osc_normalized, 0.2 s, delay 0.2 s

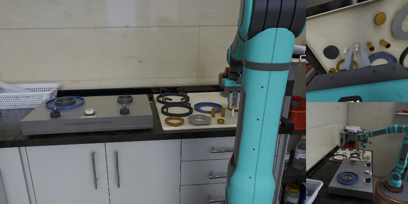R 520 -156 57, 1 0 -100, 0 100 0, 22. Camera -461 302 402, 95 -9 -30, -10 -99 -2

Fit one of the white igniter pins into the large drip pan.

[-0.001, 0.000, -0.007, 0.000, 0.000, 0.000, 0.61]
